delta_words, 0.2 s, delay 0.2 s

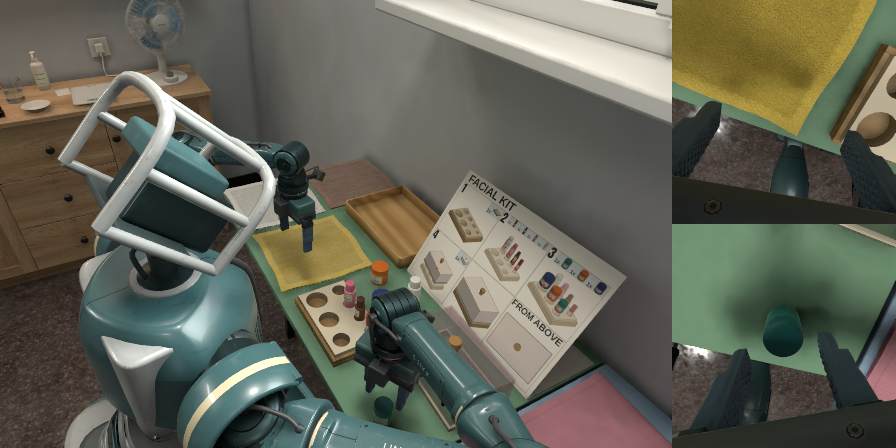R 94 742 509, 0 100 0, 82 0 -58, 51. L -91 695 908, 0 100 0, 58 0 -81, 94. Base. Camera 823, 0 59 81, 100 -1 0

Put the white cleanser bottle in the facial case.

R right 0 L right 79 up 4 near 28 ccw 1 close 15 B500500500
